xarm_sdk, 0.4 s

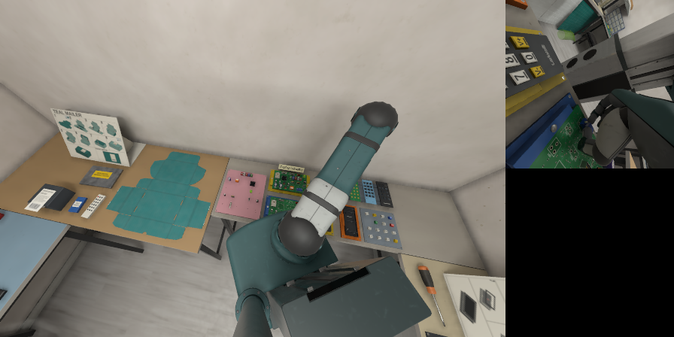R 159 -138 828, 20 35 -91, -88 47 -1, 2, tips 18 33 106, 18 57 108, 6 44 69. Base. Camera 6 150 1684, 51 -18 -84, -32 -95 0
arm.set_servo_cartesian([159.2, -138.3, 828.0, -179.3, 24.1, -118.1])
arm.set_gripper_position(19)
arm.move_thumb(17.6, 33.3, 106.3)
arm.move_index(18.4, 57.3, 107.7)
arm.move_middle(6.5, 43.6, 68.9)
base.move(0.0, 0.0, 0.0)

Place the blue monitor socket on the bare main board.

arm.set_servo_cartesian([158.9, -139.1, 823.8, -179.3, 24.1, -118.1])
arm.set_gripper_position(2)
arm.move_thumb(17.5, 34.3, 105.5)
arm.move_index(18.7, 55.0, 106.6)
arm.move_middle(6.4, 43.6, 68.8)
